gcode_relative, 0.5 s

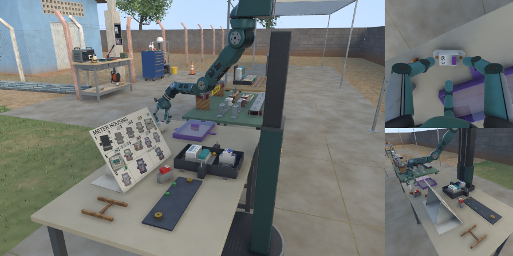R 613 -141 87, 13 -5 -99, -79 -62 -7, 64, tips 0 -40 152, 35 20 152, -35 20 152. Base. Camera -186 1389 646, 34 -88 -34, -93 -36 0

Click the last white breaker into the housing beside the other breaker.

G91 G1 X-0.2 Y-0.2 Z-24.5 A0.0 B0.0 C0.0 S63.9
